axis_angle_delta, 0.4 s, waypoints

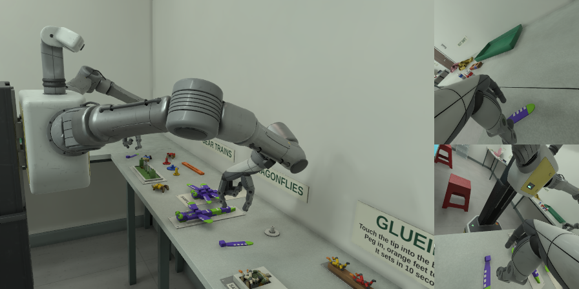R 460 -416 133, 0 0 -100, -64 77 0, 28, tips 14 20 134, 16 81 135, 7 47 80, -11 44 71. L 487 616 44, 0 0 -100, 63 -78 0, 24, tips 15 -23 122, 17 -78 123, 7 -47 80, -11 -43 71. Base. Camera -75 -1167 545, 51 82 -25, 85 -52 4

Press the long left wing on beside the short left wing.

right position: 0.0 0.0 0.0; gripper: 2.9; thumb: 0.0 0.0 0.0; index: -0.1 0.0 0.0; middle: 0.0 0.0 0.0; ring: 0.0 0.0 -0.1
left position: 0.0 0.0 -2.5; gripper: 1.6; thumb: 0.1 -0.5 0.0; index: 0.1 0.4 0.0; middle: 0.0 0.0 0.0; ring: 0.0 0.0 0.0
base: 0.0 0.0 0.0
